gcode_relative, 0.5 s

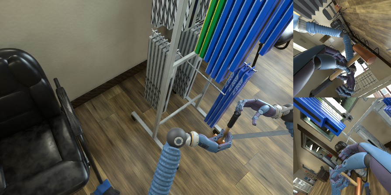R 683 -3 922, -69 71 14, 72 70 -1, 61, tips 15 4 143, 23 79 142, 6 79 142, -10 80 137. L 635 67 823, 67 -73 -13, 73 68 -2, 12, tips 15 -28 145, 23 -56 142, 6 -54 142, -10 -54 137. Camera 176 417 1754, 54 2 -84, 12 -99 6

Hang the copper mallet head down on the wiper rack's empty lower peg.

T1 G91 G1 X0.3 Y-1.5 Z-2.3 A1.7 B0.6 C0.4 S60.1
T2 G91 G1 X2.1 Y-13.3 Z-0.4 A0.5 B-1.5 C-0.8 S0.4
T2 M100 (thumb) -1.1 0.7 0.1
